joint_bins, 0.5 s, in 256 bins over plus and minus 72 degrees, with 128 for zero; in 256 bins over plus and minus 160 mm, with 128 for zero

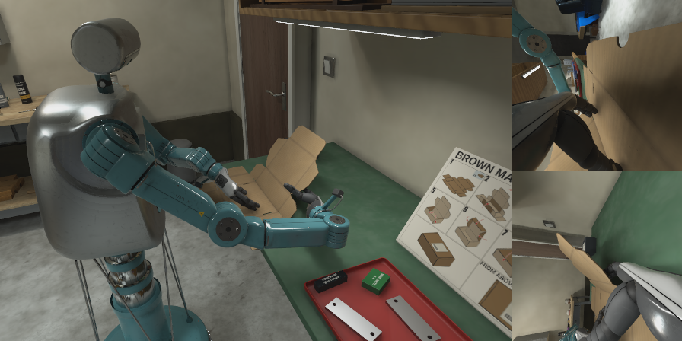R joints 50 18 -7 39 104 -101 33, 530 -170 976, -47 81 36, 60 59 -54, 96, tips 15 -36 106, 21 130 107, 4 131 109. L joints 31 25 -63 118 7 -49 -31, 438 -20 866, 77 -5 -64, 3 100 -4, 96, tips 15 8 122, 21 -101 125, 5 -106 126. Torso joints 307. Base. Camera 143 -991 1496, 28 84 -46, 94 -34 -5

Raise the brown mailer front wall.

139 135 128 105 126 119 118 255 128 128 128 128 128 128 128 128 128 128 128 128 128 128 128 128 218 128 128 128 128 128 128 128 128 128 128 128 128 128
